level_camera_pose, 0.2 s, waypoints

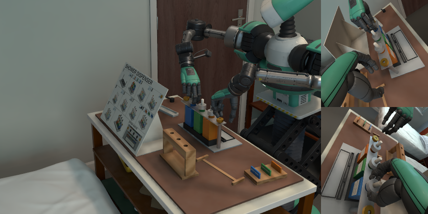R 135 652 1577, 1 100 0, 20 0 -98, 25, tips 13 27 124, 24 66 125, 7 69 126, -10 40 65, -22 39 59. L 232 626 1345, 0 100 0, 61 0 -79, 42, tips 15 -18 124, 24 -75 125, 7 -75 125, -10 -40 66, -21 -39 59. Base. Camera 1627, 0 40 92, 100 1 0
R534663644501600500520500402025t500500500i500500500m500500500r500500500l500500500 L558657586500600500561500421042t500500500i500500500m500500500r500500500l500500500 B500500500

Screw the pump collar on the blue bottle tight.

R533663644500600500494500400008t507536484i496481494m499477490r500500497l501501497 Lr500500499l500500499
